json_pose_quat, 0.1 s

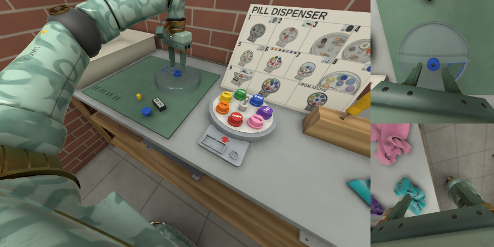R 360 -523 218, 0 0 -100, -100 -1 0, 110. L 665 344 88, -1 -1 -100, 20 98 -1, 50. Base. Head 32 50. Camera 238 41 331, 54 34 -77, 53 -85 0
{"right": {"position": [0.360, -0.523, 0.218], "rotation": [0.002, -0.709, 0.705, 0.001], "gripper": 0.110}, "left": {"position": [0.665, 0.344, 0.088], "rotation": [0.002, -0.099, -0.995, 0.003], "gripper": 0.050}, "base": [0.000, 0.000, 0.000], "head": [0.557, 0.874]}

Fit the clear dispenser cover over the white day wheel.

{"right": {"position": [0.360, -0.524, 0.218]}, "left": {"position": [0.665, 0.345, 0.083]}}
